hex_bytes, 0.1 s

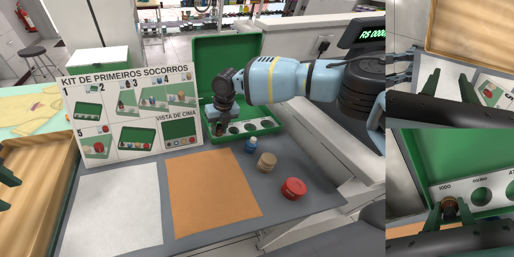R 101 461 447, 0 100 0, 97 0 24, 33. L -368 321 140, 0 100 0, -27 0 96, 40. Base. Head -15 45. Camera 1301, 0 71 71, 100 0 0

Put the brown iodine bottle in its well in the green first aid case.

8008008008008008009CA800800800800800800A26800800800800800
